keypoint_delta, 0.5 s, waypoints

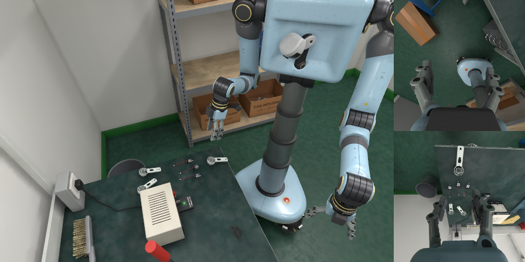R 12 734 723, -22 97 -11, 36 -2 -93, 56. L 374 796 328, 0 100 0, -88 0 47, 104. Camera 942, -5 70 71, 100 8 0

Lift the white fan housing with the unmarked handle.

R500621500500499500500499500 L500620500
